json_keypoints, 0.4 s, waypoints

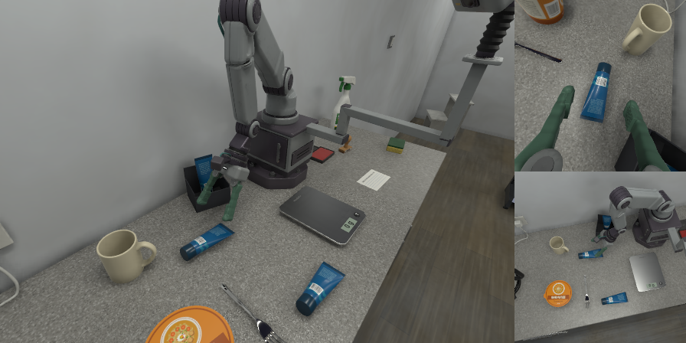R 370 81 107, 57 1 -82, 1 -100 -1, 80. Camera 682 477 539, -64 -54 -54, -65 76 2
{"arm": {"points": [301.8, 79.4, 205.5, 369.3, 130.7, 107.0, 370.6, 30.9, 106.5]}}

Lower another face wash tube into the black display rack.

{"arm": {"points": [293.9, 80.3, 143.4, 370.5, 129.7, 50.8, 370.8, 29.9, 51.5]}}
